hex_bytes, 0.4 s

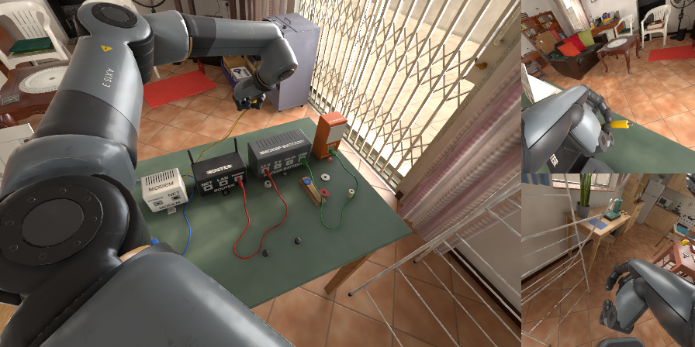R 429 330 68, 18 96 21, 52 9 -85, 7, tips 17 30 107, 25 63 109, 6 44 75, -13 40 67. L -34 432 648, 9 96 26, 97 -3 -23, 0, tips 15 -37 108, 24 -50 110, 6 -44 70, -13 -41 62. Base. Head 35 50. Camera 614, 0 77 64, 100 0 0

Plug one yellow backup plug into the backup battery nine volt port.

800800800800800800EBC80080080080080080080080080080080080043392F68A8CF7E3554FFB80080080080080080080080180F80080080C800800800800800
